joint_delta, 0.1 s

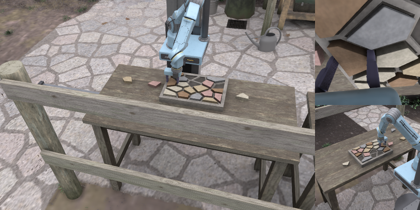R joints -40 42 -34 114 28 41 -32, 511 119 55, 0 -1 -100, -2 100 -1, 56. Torso joints 520. Base. Camera 1856 490 1184, -68 -26 -69, -31 95 -6

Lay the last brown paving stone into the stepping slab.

R492487489499482515507499 B500500500
